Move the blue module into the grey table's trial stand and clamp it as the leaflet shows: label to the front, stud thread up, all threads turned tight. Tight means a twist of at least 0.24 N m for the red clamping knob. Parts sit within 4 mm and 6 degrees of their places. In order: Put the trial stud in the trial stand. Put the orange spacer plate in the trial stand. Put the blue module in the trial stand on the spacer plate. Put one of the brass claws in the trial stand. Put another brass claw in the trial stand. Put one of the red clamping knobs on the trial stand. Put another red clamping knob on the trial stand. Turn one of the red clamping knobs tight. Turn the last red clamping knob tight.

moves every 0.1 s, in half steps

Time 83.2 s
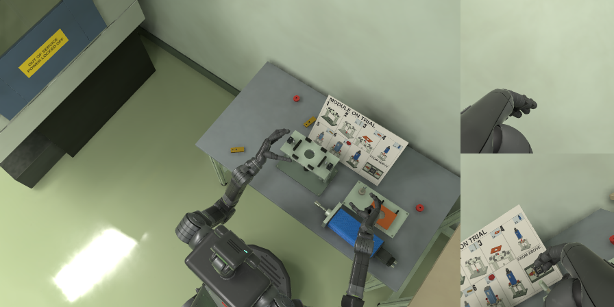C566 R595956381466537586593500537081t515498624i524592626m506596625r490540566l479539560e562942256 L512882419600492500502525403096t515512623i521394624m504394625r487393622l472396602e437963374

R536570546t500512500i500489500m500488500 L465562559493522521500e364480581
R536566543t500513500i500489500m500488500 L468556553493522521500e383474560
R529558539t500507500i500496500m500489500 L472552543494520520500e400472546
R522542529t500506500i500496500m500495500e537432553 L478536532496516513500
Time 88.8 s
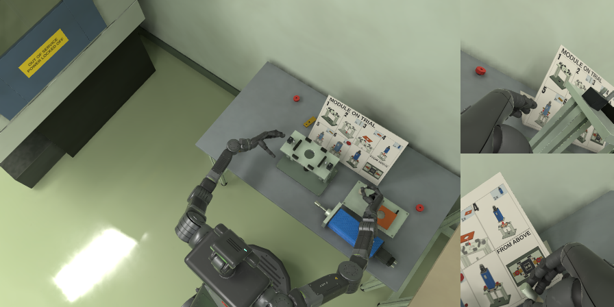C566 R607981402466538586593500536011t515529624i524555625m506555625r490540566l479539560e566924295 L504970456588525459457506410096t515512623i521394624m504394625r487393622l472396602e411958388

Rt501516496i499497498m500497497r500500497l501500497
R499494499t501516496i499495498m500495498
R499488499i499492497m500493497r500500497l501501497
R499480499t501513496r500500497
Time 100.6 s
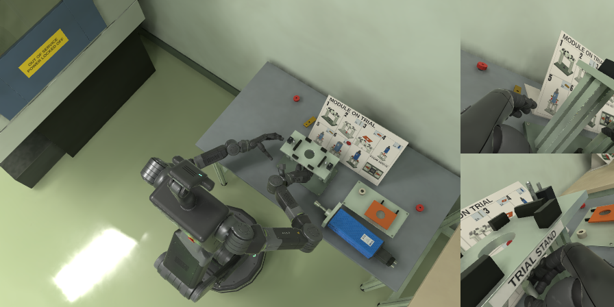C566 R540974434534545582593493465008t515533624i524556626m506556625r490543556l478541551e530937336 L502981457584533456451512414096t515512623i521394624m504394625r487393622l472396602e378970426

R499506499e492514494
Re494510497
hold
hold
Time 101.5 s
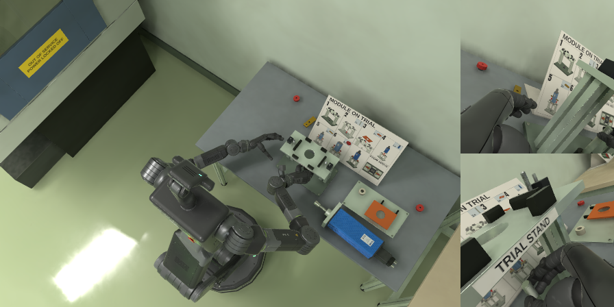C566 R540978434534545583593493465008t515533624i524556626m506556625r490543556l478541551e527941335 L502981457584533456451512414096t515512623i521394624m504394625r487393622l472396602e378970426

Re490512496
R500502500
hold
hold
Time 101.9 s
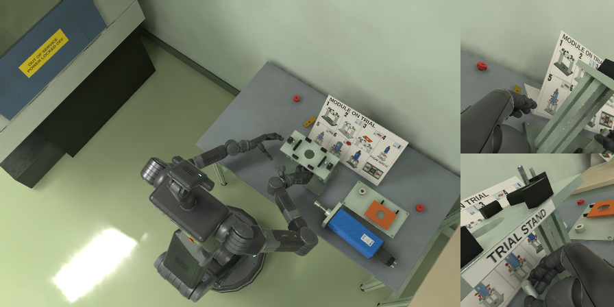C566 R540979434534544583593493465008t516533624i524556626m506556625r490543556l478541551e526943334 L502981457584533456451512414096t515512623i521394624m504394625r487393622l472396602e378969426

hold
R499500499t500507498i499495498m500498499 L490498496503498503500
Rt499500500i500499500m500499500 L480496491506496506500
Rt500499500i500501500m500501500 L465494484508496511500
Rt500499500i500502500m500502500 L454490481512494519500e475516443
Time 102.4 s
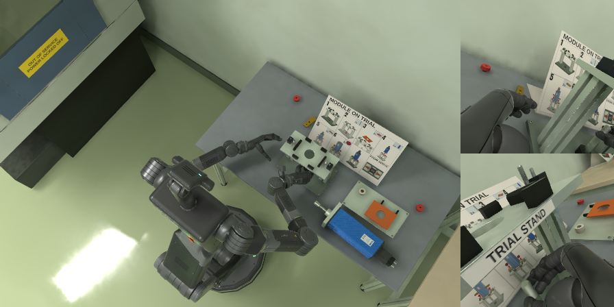C566 R540979434534545583593493465010t516531624i524557626m506556625r490543556l478541551e526943334 L499981456583537459452513413096t515512623i521394624m504394625r487393622l472396602e377971420

Rt500498500i500502500m500503500 L441490476515492524500e463512444
Rt500498500i500503500m500503500 L434490475517490526500e454508453
R496496496t500492500i499511500m500511500r500499504l500500502 L434490475518490524500e453504462
R493498487t500487500i499515499m500515500l500499503 L442492478515490521500e457500472
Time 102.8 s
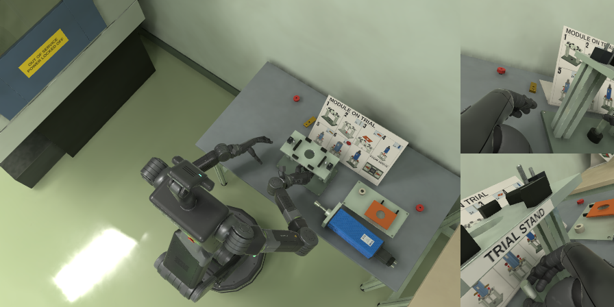C566 R540979434534545583593493465018t515528624i524562626m506561625r490543556l478541551e526943334 L487980452578554469455515412096t515512623i521394624m504394625r487393622l472396602e369973411

R488498473i499514499m500514500r500498507l501498506 L458494482512494516500e466498485
R484498460t500494500 L472496488508496511500e476498495
R477496444499500499500t500499500i500503500r500500504l500500503 L486498494
R474494433497498497500r500500502l500500502 L494498497
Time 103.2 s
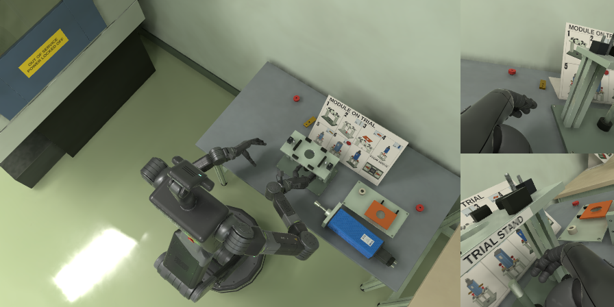C566 R537979427534545582593493465042t515518624i523575625m506575625r490541563l479540557e527942328 L480980450574562476457516411096t515512623i521394624m504394625r487393622l472396602e364973409

R474492427493494496500r500500502l500500502
R479492429490488493500
R485490436483480488500r500500502
R492490443479474484500r500499501e522448442
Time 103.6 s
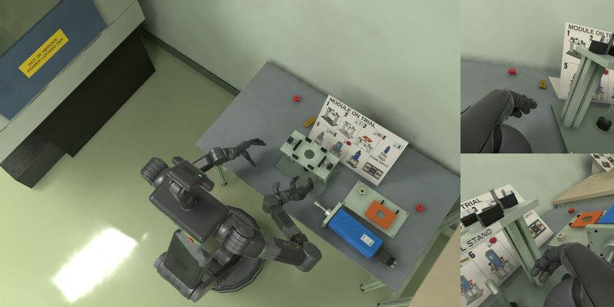C566 R532978413531549582595487472042t515518624i523575625m506575625r490541565l478540559e529938316 L480980449574562475457516411096t515512623i521394624m504394625r487393622l472396602e364973409

R498490449475472483500
R498492449473472481500
R497492450473472481500
R495492449473470481500
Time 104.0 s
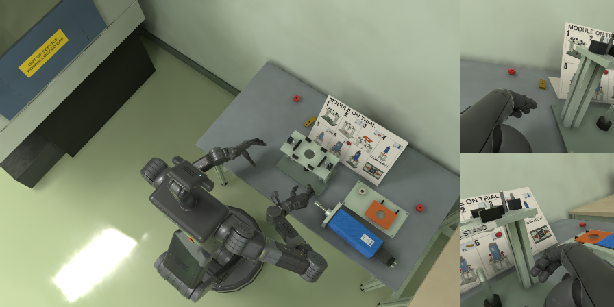C566 R532977403522559577596472494042t515518624i523575625m506575625r490540566l478540559e532927305 L480980449574562475457517411096t515512623i521394624m504394625r487393622l472396602e364973409

R497490450475470483500
R497490450475472483500
R497490450475472483500
R495492452473472481500
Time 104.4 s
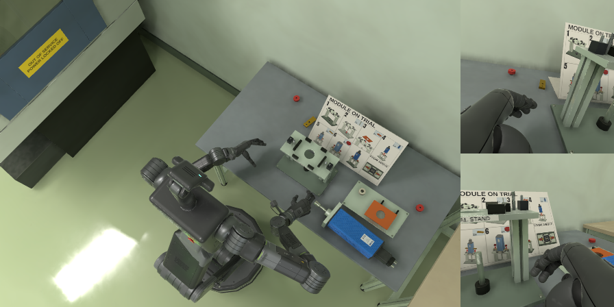C566 R531976392516570570591462517042t515518624i523575625m506575625r490540566l478540559e532916294 L480980449574562475457517411096t515512623i521394624m504394625r487393622l472396602e364973409

R495492455475472483500
R495494457478474483500
R498494466483480488500
R498496477487486493500
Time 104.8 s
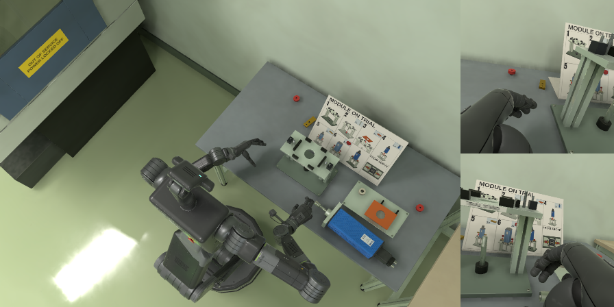C566 R530975383513578561582457538042t515518624i523575625m506575625r490540566l478540559e530905286 L480980449574562475457517411096t515512623i521394624m504394625r487393622l472396602e364973409

R499496490
R499498499
hold
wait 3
R500500506 L500500506
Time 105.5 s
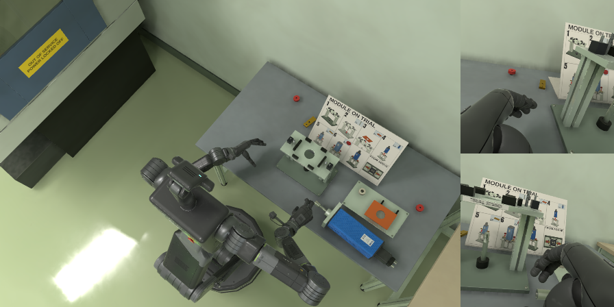C566 R530975382512580559580457542042t515518624i523575625m506575625r490540566l478540559e530903284 L480980449574562475457517411096t515512623i521394624m504394625r487393622l472396602e364973409

R501500507
hold
R500498503499500499500
hold
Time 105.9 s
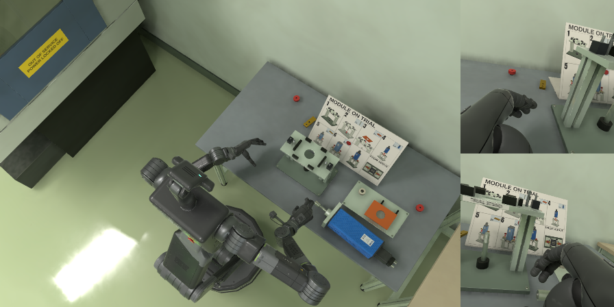C566 R530975382512580559580457542042t515518624i523575625m506575625r490540566l478540559e530904285 L480980450574562475457517411096t515512623i521394624m504394625r487393622l472396602e364973409

hold
R500500503 B500499500
B500493500
B500483500
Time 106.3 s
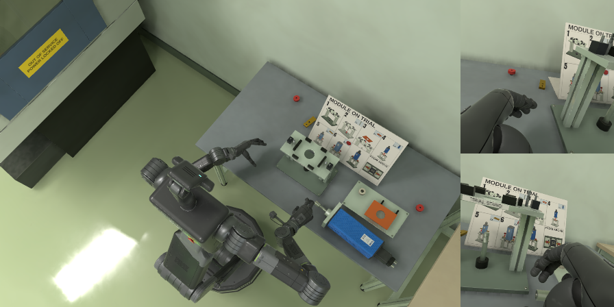C566 R530975382513580559580457542042t515518624i523575625m506575625r490540566l478540559e531904284 L481980449574562475457517411096t515512623i521394624m504394625r487393622l472396602e364973408

L503500500 B500472500
B500462500
B500453500
B500446500
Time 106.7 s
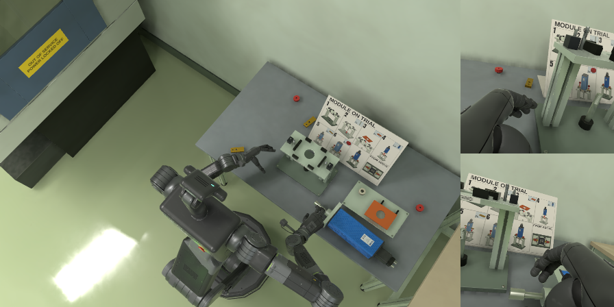C566 R543975371513580559580457542042t515518624i523575625m506575625r490540566l478540559e542904275 L494980439574562475457517411096t515512623i521394624m504394625r487393622l472396602e375973400

B500441501
B500438501
B500437500
B500437500
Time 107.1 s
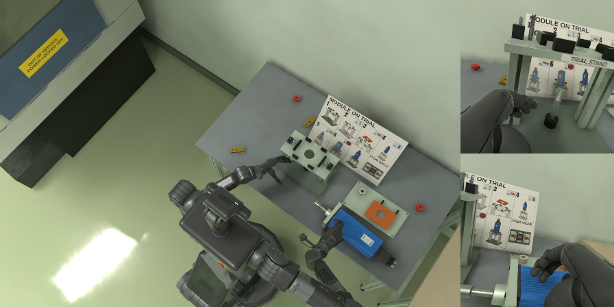C566 R563975355512580559580457542042t515518624i523575625m506575625r490540566l478540559e561904260 L514980423574562476457517411096t515512623i521394624m504394625r487393622l472396602e395973384

B500439500
B500443500
B500449500
B500457500
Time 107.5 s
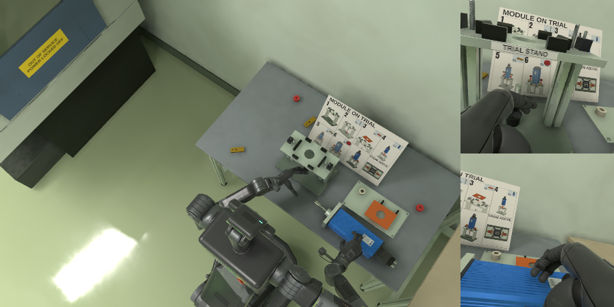C566 R581975341512580559580457542042t515518624i523575625m506575625r490540566l478540559e579904245 L532980408574563476457517411096t515512623i521394624m504394625r487393622l472396602e413973369

B500465500
B500475500
B500486501
hold
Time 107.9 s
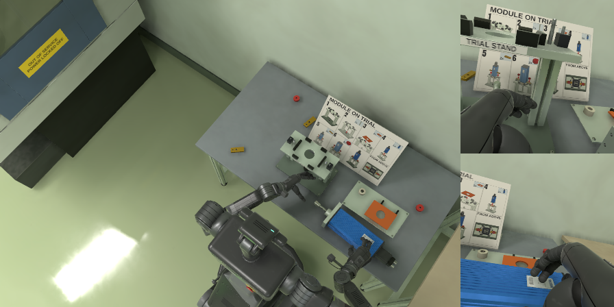C566 R588975335512580559580457542042t515518624i523575625m506575625r490540566l478540559e588904239 L538980403574562476457517411096t515512623i521394624m504394625r487393622l472396602e421973363

hold
hold
hold
hold
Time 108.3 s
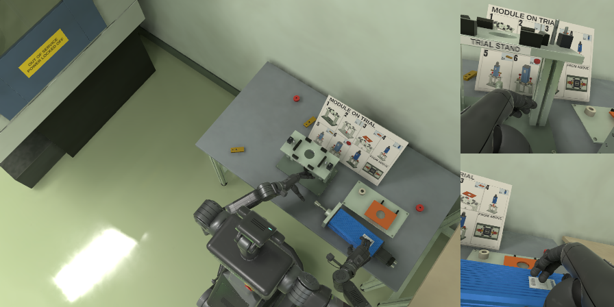C566 R587975336512580559580457542042t515518624i523575625m506575625r490540566l478540559e588904239 L538980403574562476457517411096t515512623i521394624m504394625r487393622l472396602e421973362

hold
hold
hold
hold
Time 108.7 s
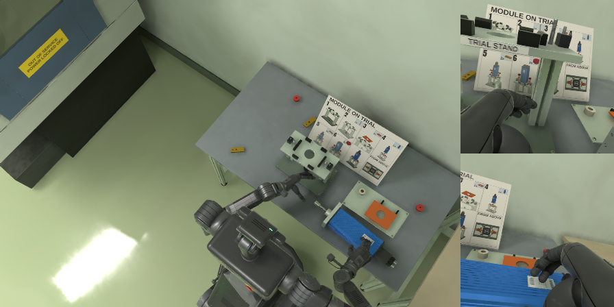C566 R588975336512580559580457542042t515518624i523575625m506575625r490540566l478540559e588904238 L538980403574562476457517411096t515512623i521394624m504394625r487393622l472396602e422973362

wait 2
R500498503
R497496508501498501500
R495490518504494501500
R490482532508488503500
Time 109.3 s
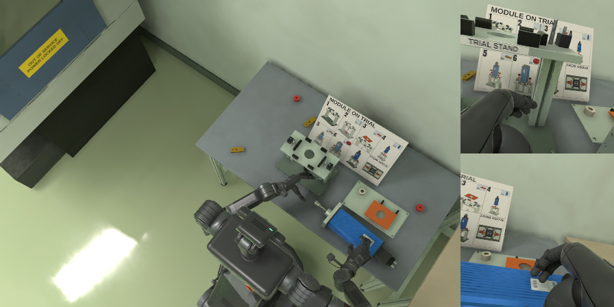C566 R587974338510579561579457543042t515518624i523575625m506575625r490540566l478540559e588904239 L538980403574562476457517411096t515512623i521394624m504394625r487393622l472396602e422973362

R487476544514484503500
R478468555517478506500
R472460563518472505500
R466450572520466506500
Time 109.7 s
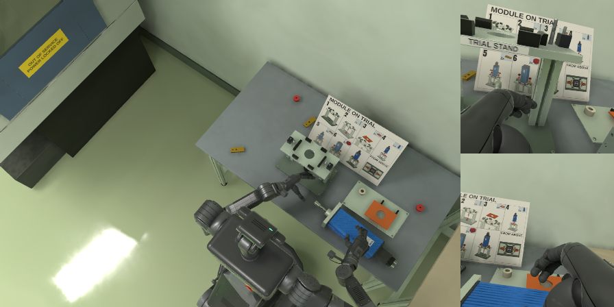C566 R582967349498572570573454550042t515518624i523575625m506575625r490540566l478540559e589905240 L538980403574562476457517411096t515512623i521394624m504394625r487393622l472396602e422973362

R461446571520462506500
R455440571520458506500
R451438567515454504500
R448438564513452502500
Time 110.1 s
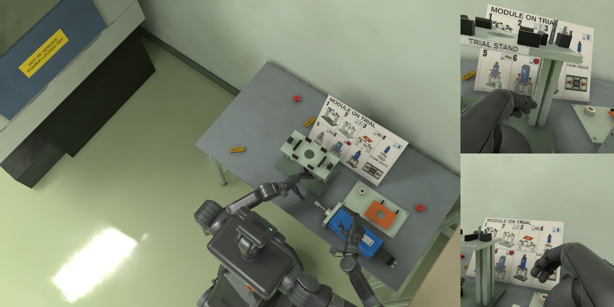C566 R573956362475563573558449564042t515518624i523575625m506575625r490540566l478540559e591906244 L538980403574562476457517411096t515512623i521394624m504394625r487393622l472396602e422973362

R448440556507450499500e507514518
R448444547501450496500
R456450535494452491500
R464456529489456489500
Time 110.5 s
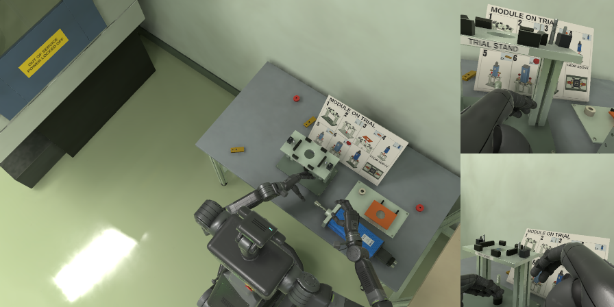C566 R563946370454564562533448579042t515518624i523575625m506575625r490540566l478540559e592908248 L538980403574562476457517411096t515512623i521394624m504394625r487393622l472396602e422973362

R477464522483460486500e511508526
R490470515478466480500e509510527
R508476509472476477500e507514527
R524476505469484474500e509504530
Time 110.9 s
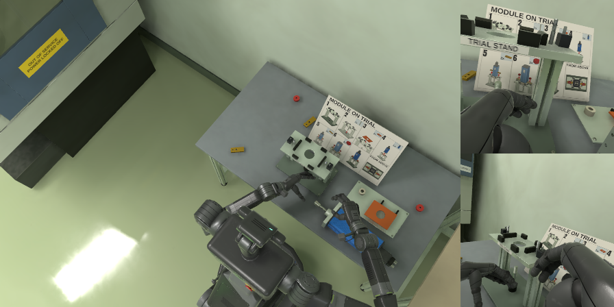C566 R562941371453578541509458590042t515518624i523575625m506575625r490540566l478540559e594910253 L538980403574562476457517411096t515512623i521394624m504394625r487393622l472396602e422973362

R540478501466494474500e509502530
R554476498465502473500e511498528
R567470494467512471500e508502531
R575464491467520471500e509500530
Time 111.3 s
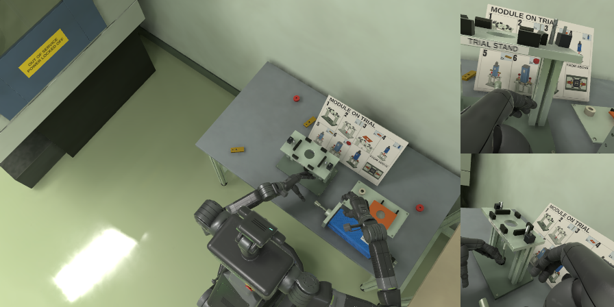C566 R574937370469592523506478597042t515518624i523575625m506575625r490540566l478540559e596910258 L538980403574562476457517411096t515512623i521394624m504394625r487393622l472396602e422973362

R578460486469526474500e508498528
R581456483472532477500e508496528
R578452477475536480500e507496527
R574450476478538483500e507496524
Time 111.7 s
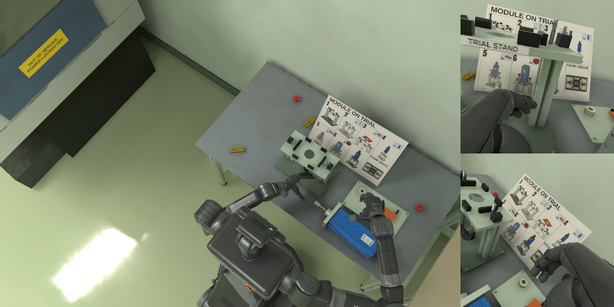C566 R590929365486599510526494596042t515518624i523575625m506575625r490540566l478540559e598910263 L538980403574562476457517411096t515512623i521394624m504394625r487393622l472396602e422973362

R567450471480538486500e507494521
R560452470485538487500e505498523
R551456470487536490500e504500518
R543460472490532493500e504496516
